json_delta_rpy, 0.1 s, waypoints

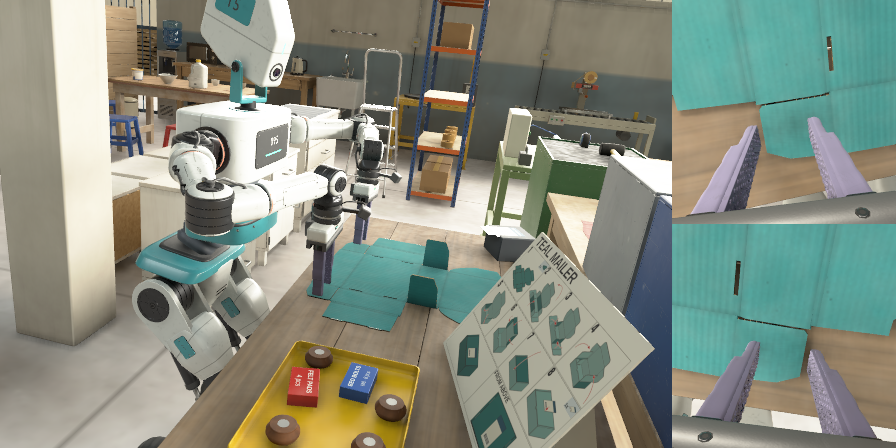R 373 -194 29, -1 9 -100, 2 -100 -9, 50. L 367 171 28, 0 -9 -100, 2 -100 9, 50. Base. Camera 717 -1333 579, -26 91 -32, 95 30 9

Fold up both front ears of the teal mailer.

{"right": {"position": {"x": 0.0, "y": 0.0, "z": -5.0}}, "left": {"position": {"x": -0.1, "y": -1.0, "z": -5.1}}, "base": {"forward": 0.1, "left": -0.1, "turn_left": 0.0}}
